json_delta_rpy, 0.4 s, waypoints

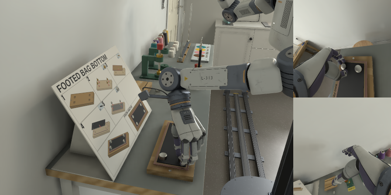R 543 -362 459, 49 66 -57, 75 -65 -11, 96, tips 15 -12 123, 21 106 124, 4 106 125, -13 107 122, -28 104 102. L 505 432 43, -1 1 -100, 41 -91 -1, 25, tips 15 -27 124, 24 -66 125, 6 -67 125, -10 -40 66, -21 -39 60. Base. Camera 576 1036 515, 5 -90 -43, -100 -6 2

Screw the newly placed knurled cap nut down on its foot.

{"right": {"position": {"x": 0.6, "y": 0.1, "z": -0.3}, "rotation": {"roll": 0.0, "pitch": 0.0, "yaw": 0.1}}, "left": {"position": {"x": 1.0, "y": 0.0, "z": -0.1}, "rotation": {"roll": -0.2, "pitch": -0.2, "yaw": -17.5}, "grip": 0.16, "thumb": {"thumb_x": 0.1, "thumb_y": -5.7, "thumb_z": 1.0}, "index": {"index_x": 0.0, "index_y": 5.0, "index_z": 0.0}, "middle": {"middle_x": 1.0, "middle_y": 2.9, "middle_z": 0.3}, "ring": {"ring_x": 0.0, "ring_y": -0.1, "ring_z": -0.3}, "little": {"little_x": 0.3, "little_y": 0.0, "little_z": 0.1}}}
